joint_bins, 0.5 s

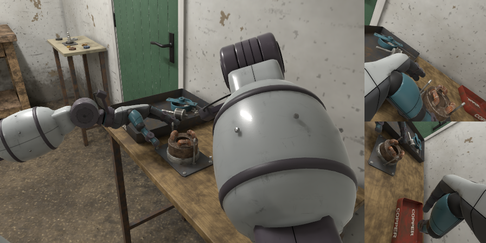R joints 52 48 -37 122 41 -71 -15, 677 -198 200, 42 -28 -87, 55 83 0, 10, tips 21 36 153, 23 79 155, 9 55 93. L joints 8 22 -7 118 34 -35 62, 626 138 76, 40 -82 -41, -90 -44 1, 110, tips 21 6 153, 30 -124 155, 6 -125 155. Torso joints 520. Camera 194 -507 532, 54 69 -48, 79 -61 1

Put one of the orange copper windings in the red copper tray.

131 93 105 130 90 109 147 23 128 128 128 128 128 128 128 128 128 138 109 117 114 112 130 125 213 128 125 128 128 132 128 128 130 128 128
